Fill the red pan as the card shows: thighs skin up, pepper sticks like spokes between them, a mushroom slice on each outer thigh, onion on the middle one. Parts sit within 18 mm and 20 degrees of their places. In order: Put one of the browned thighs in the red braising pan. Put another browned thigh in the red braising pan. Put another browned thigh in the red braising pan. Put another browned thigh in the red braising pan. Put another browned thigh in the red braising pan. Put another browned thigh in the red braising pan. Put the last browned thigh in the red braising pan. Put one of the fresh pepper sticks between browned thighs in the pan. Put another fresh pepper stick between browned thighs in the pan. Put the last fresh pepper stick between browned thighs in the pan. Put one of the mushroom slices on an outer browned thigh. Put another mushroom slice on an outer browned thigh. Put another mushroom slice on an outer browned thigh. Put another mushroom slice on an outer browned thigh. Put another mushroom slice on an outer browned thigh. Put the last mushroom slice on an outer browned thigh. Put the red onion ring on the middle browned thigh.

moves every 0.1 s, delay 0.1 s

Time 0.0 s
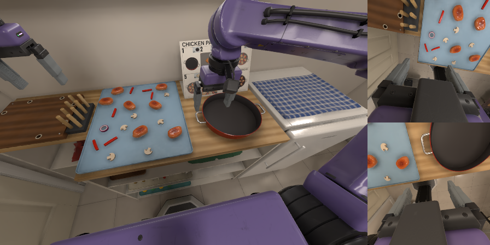C553 R525578324500600500598500519094e600530287 L402558326500600500598500518094e389531248 E489553

hold
B497500505
B490500518
B480499535
L498498495 B470499551
R498498495 B464498561
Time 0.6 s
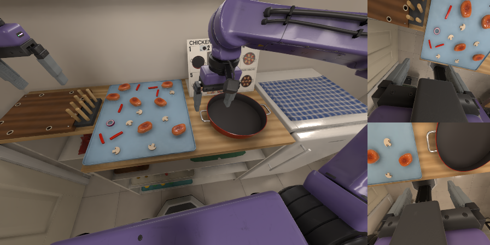C553 R525579324500600499598500519094e600530286 L402558326500600500598500519094e389531247 E489553

B461498567
B461498568
L501501501 B463498562
B469498552
L501500501 B478499537
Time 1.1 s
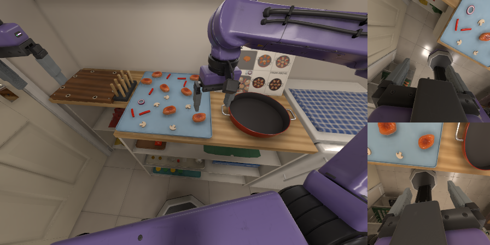C553 R525578324500600500598500519094e600530287 L402558326500600500598500518094e389531249 E489553

B489500518
L502501505 B500500510
R502502505 L503502506 B511500519
L501502504 B521500538
L497502501 B529501554
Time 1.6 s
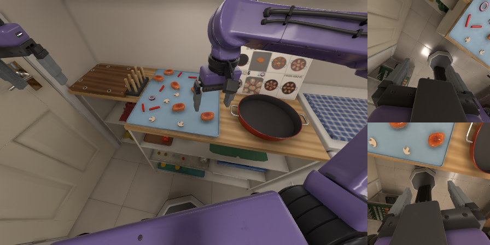C553 R524578324499600500598501519094e600530285 L402558326500600500598500518094e388531249 E489553

R496500501 B533502562
L496501500 B533502562
B528501552
B521501538
L503498497 B511500520
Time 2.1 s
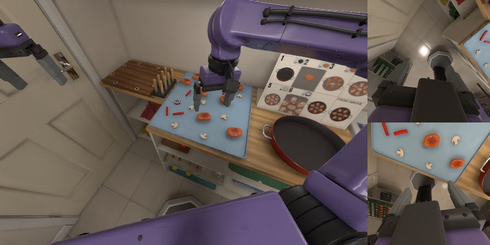C553 R525579324500600500598500519094e600530286 L402558326500600500598500518094e389531247 E489553

L503498498
R502499497
R502499498
hold
hold
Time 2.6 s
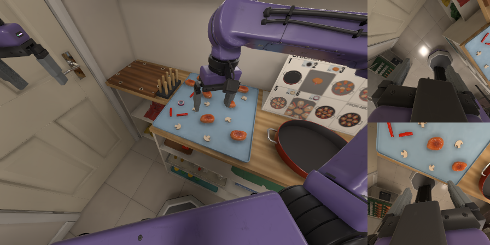C553 R525578324500600500598500519094e600530287 L402558326500600500598500518094e389531248 E489553

hold
hold
hold
hold
hold
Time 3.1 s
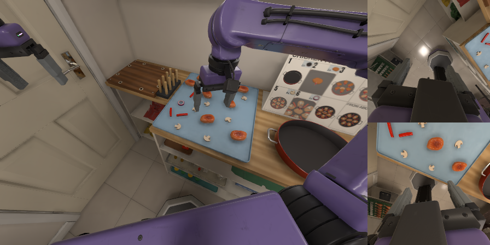C553 R525578324500600500598500519094e600530287 L402558326500600500598500518094e389531248 E489553

hold
hold
hold
R500497500 L500497500
R500491500e500491500 L500491500e500491500
R500481500e500482500 L500481500e500482500
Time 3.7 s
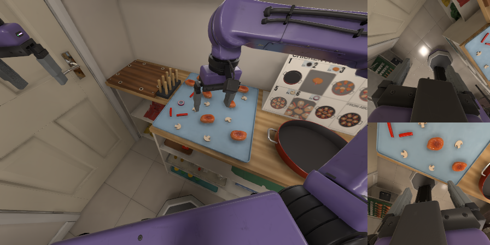C553 R525578324500600500598500519094e600529287 L402558326500600500598500518094e389531248 E489553

R500472500e500474499 L500472500e501473500
R500467499e499470498 L500467499e503470500
R500469499e499471499 L500469499e502470500
R500471500e500472499 L500470500e501472500
R500473500e500473500 L500473500e500473500
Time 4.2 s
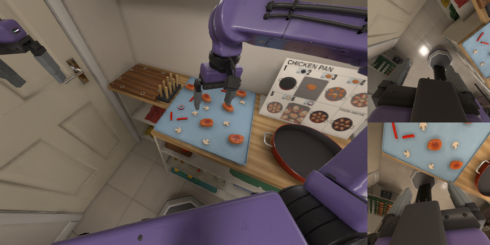C553 R525577324500600500598500519094e599529286 L402556326500600500598500518094e390530249 E489553

R500473500e500473500 L500473500e500473500
R500474500e500473500 L500474500e499474500
R500478500e501475502 L500478500e497476500
R500486500e501482502 L500486500e496483500
hold
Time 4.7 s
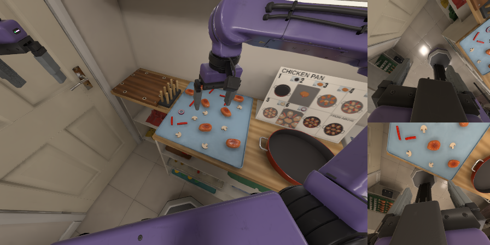C553 R525578324500600500598500519094e600529287 L402557327500600500598500518094e389531249 E489553

hold
hold
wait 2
E495500
E474498
E442495
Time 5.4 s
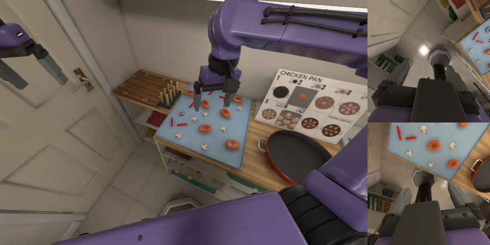C553 R524578324500600500598500519094e600530287 L402558326500600500598500519094e389531248 E489553

E408491
E384489
E376489
E386490
E414492
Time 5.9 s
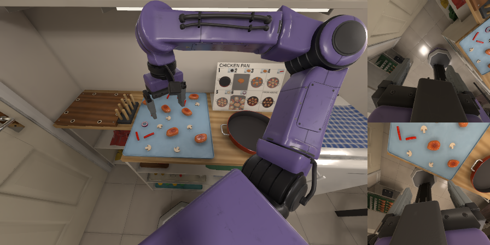C551 R482579325500600500580500560094e566530324 L371559273500600500580500560094e393532197 E463550

hold
hold
hold
hold
hold
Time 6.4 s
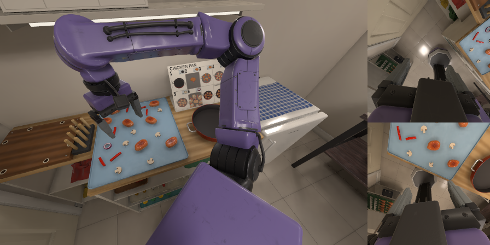C549 R455580315500600500559500581094e536531339 L365559232500600500559500581094e409532166 E446549

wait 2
R500504502500498500500
R499509504500495500500
R497519507500489500500
R494528511500484500500
R492536514500479500500
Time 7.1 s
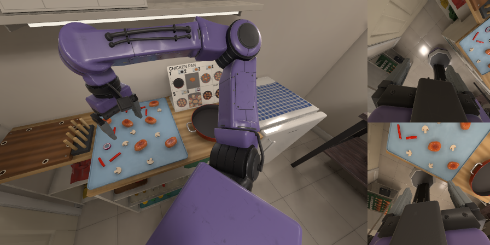C549 R455583316500600500553500585094e535532340 L365559232500600500559500581094e409532167 E446549

R492541516500476500481e491527519
R492543517500475500500e491529520
R492544517500474500500e492530519
R491544517500474501500
R491545517500474501500
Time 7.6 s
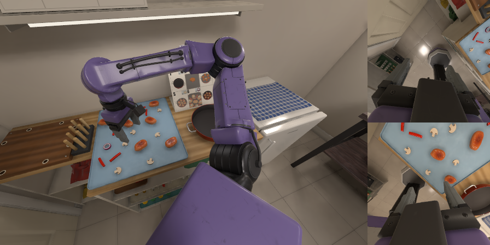C549 R451602323500600500517500598075e531545349 L365559232500600500559500581094e409532166 E446549

R491544517500474501500
R492544517501474500500
R492544518501474500500e492527510
R491545517501475500500e492529510
R491545518500475501500
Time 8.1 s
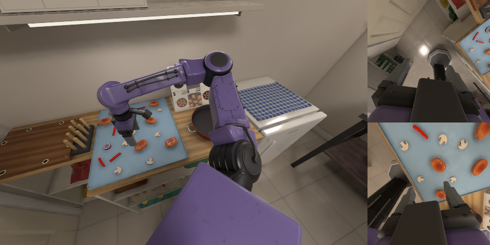C549 R447620331501600500481500598075e527556353 L365559232500600500559500581094e409532166 E446549

R491544517500475501500
R492544518500474501500
R492543517500475500500
R492539515500477500500
R493533513500480501500
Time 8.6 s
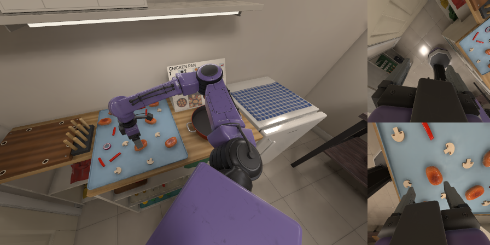C549 R444638337501600499448501585075e524565356 L365559232500600500559500581094e409532166 E446549

R495525510501485501500e496516502
R496517507501490501500
hold
hold
R500501500
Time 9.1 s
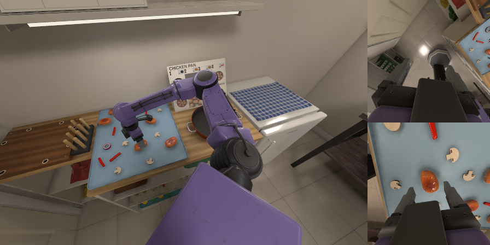C549 R443645340500600500436500577075e522570356 L365559232500600500559500581094e409532166 E446549

hold
hold
R500500500e499493499
Re494477495
Re488462490
Re485453485
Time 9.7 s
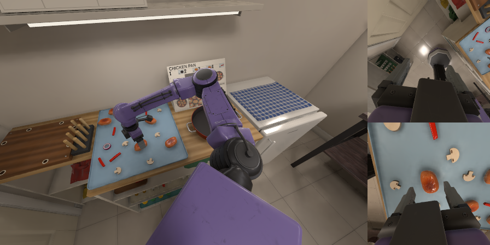C549 R442645340500600500436500577075e521564355 L365559232500600500559500581094e409532166 E446549

R500499500500500500500e483450481
Re480450476
Re477451471
Re475453466
R501499501500500500500e473456462
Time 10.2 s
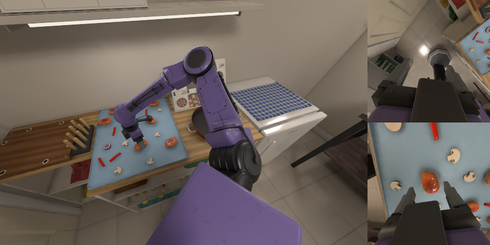C549 R442645340500600500436500577075e513544345 L365559232500600500559500581094e409532166 E446549

Re472461460
Re471467458
Re471472457
Re471478456
Re473483459
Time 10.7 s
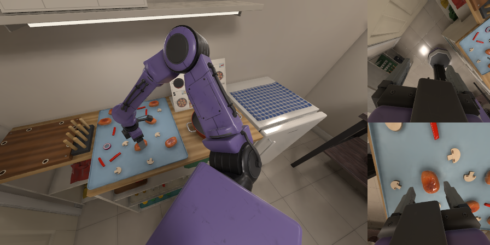C549 R443645340500600500436500577075e503533332 L365559232500600500559500581094e409532166 E446549

Re480490470
R499499501
hold
hold
hold
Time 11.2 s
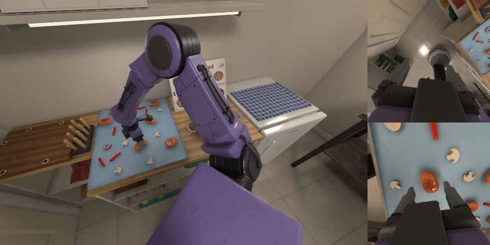C549 R442645340500600500436500577075e496528321 L365559232500600500559500581094e409532166 E446549

hold
R500504500
R499508500
R499515501
R498519502
R499521501
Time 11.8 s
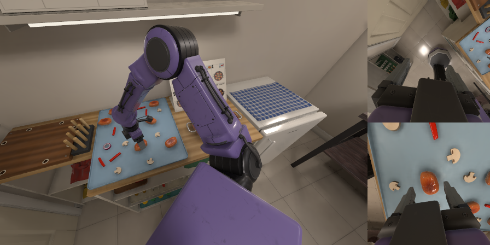C549 R442648340500600500436500577075e494531322 L365559232500600500559500581094e409532166 E446549

R499519500
R500514500
R500509500
R500506500
R500504500
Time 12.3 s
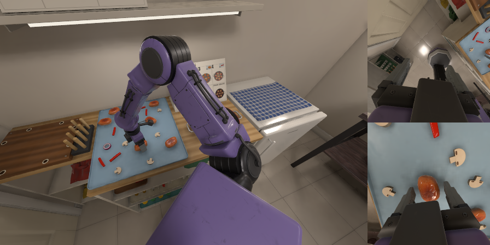C549 R442654341500600500436500577075e491534323 L365559232500600500559500581094e409532166 E446549

hold
hold
hold
R500500500500500500470
hold
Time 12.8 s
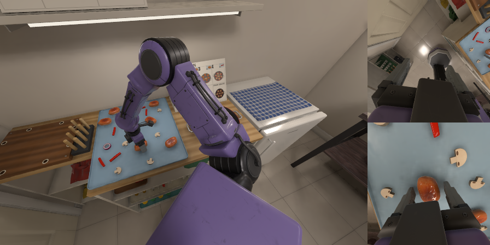C549 R442655341500600500436500577075e491534323 L365559232500600500559500581094e409532166 E446549

hold
hold
R500496500
R501490500
R503478501500500500494
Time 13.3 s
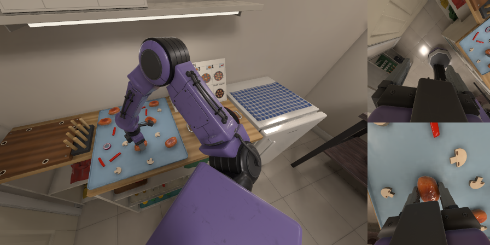C549 R442654341500600500436500577050e492534323 L365559232500600500559500581094e409532166 E446549

R506463502
R517456506500502500500
R534459512500504500500
R551470518500505500500
R562484523500506499500
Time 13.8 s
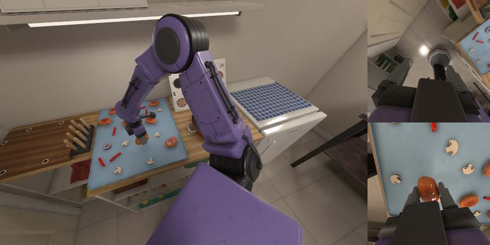C549 R451640344499600501438499579049e504523322 L365559232500600500559500581094e409532167 E446549

R568493525499507499500
R569499526499507499500
R570500525500507499500
R570501525500507499500
R570500525500507499500
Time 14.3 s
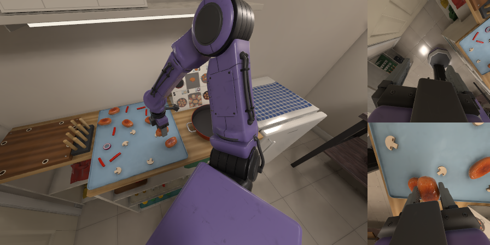C549 R478638354499600500446500584049e523519323 L365559232500600500559500581094e409532166 E446549

R570501525500507499500
R571501526500507499500
R571501526500507499500e530497495
R570501526500508499500e517496492
R570500525500507499500e505495491
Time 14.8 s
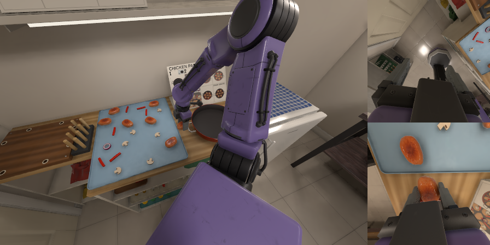C549 R506638364499600499454500589049e538518323 L365559232500600500559500581094e408532166 E446549

R570500526501507499500e502497494
R571499526501507499500e504499499
R571500527501507499500e505503504
R571501526500508499500e504505508
R565505524500507499500e501509514
